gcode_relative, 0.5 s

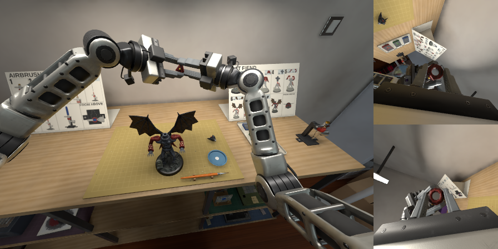R 560 10 333, 48 88 6, 50 -21 -84, 38. L 558 30 331, 58 -73 -35, 67 20 71, 38. Base. Head 0 40. Camera 125 0 454, 76 0 -64, 0 -100 0

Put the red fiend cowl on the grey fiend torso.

T1 G91 G1 X0.1 Y-0.4 Z0.0 A-0.1 B-0.1 C0.2 S0.3
T2 G91 G1 X0.4 Y-0.1 Z0.1 A-0.2 B-0.1 C0.1 S52.4
